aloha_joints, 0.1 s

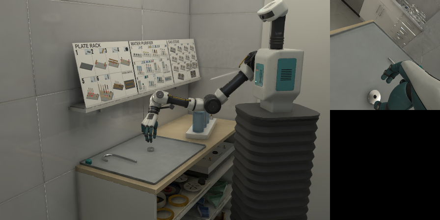R joints 39 7 66 38 -87 -58, 588 -199 82, -1 0 -100, 52 85 -1, 49, tips 15 15 124, 24 79 126, 6 79 126, -10 40 66, -22 39 59. Torso joints 425. Base. Camera 780 1478 654, -15 -96 -24, -99 16 0
[0.687, 0.124, 1.147, 0.657, -1.510, -1.018, 0.51, 0.015, 0.015, 0.124, 0.024, 0.079, 0.126, 0.006, 0.079, 0.126, -0.010, 0.040, 0.066, -0.022, 0.039, 0.059, 0.425, 0.000, 0.000, 0.000]

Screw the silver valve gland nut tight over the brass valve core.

[0.699, 0.128, 1.038, 0.663, -1.414, -1.072, 0.51, 0.015, 0.015, 0.124, 0.024, 0.079, 0.126, 0.006, 0.079, 0.126, -0.010, 0.040, 0.065, -0.021, 0.039, 0.059, 0.425, 0.000, 0.000, 0.000]
